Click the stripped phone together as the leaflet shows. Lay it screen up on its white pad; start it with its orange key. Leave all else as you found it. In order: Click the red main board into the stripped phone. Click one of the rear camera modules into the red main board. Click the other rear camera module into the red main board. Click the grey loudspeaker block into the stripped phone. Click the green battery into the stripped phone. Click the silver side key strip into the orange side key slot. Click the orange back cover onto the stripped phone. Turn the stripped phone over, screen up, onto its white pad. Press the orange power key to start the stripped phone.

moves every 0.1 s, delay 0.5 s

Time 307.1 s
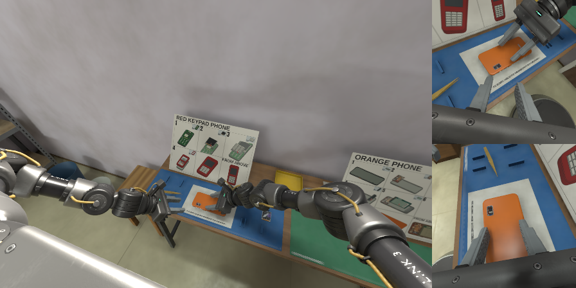C544 R491687350432569524533499594043e571597298 L464668337564570531543500410037e368582315

R502514498
hold
hold
hold
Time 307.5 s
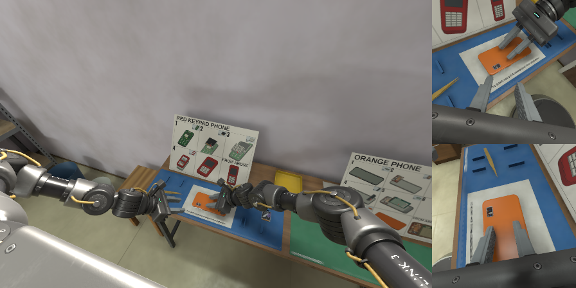C544 R490688352431568525533499594031e570600297 L464668338564570531543500410037e368582316

R502511498
R502506498
R502498498
R502488499499500498500
R506480499
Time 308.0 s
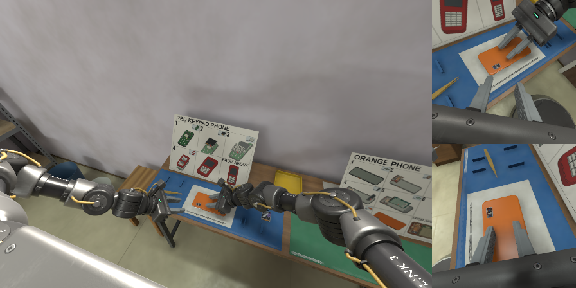C544 R490688352430567525533499594031e569601297 L464668338564570531543500410037e368582316

R512480497500500499540
R518490494500500499540
R521499494499500499540
R519505495499500499539
